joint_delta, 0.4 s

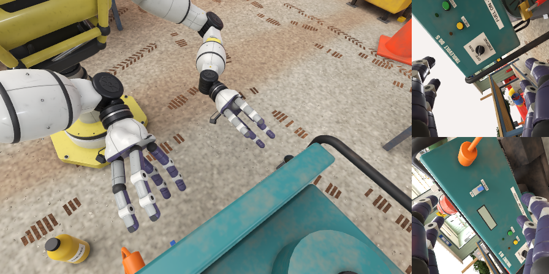R joints 123 19 -117 118 -140 92 152, 848 -142 603, 87 -23 -44, -24 58 -78, 194, tips 28 -112 236, 29 108 236, -29 108 236, -29 -108 236. L joints 45 51 -54 117 -30 -41 49, 909 292 525, 97 -23 0, 13 56 -82, 202, tips 29 117 234, 29 -117 234, -29 -117 235, -29 117 234. Torso joints 183. Camera 1050 -221 1197, -34 44 -83, 75 66 4

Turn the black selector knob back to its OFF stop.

R500500500500500499500508t501496498i500509499m500508499r500491499 Lt500500500i500500500m500500500r500500500
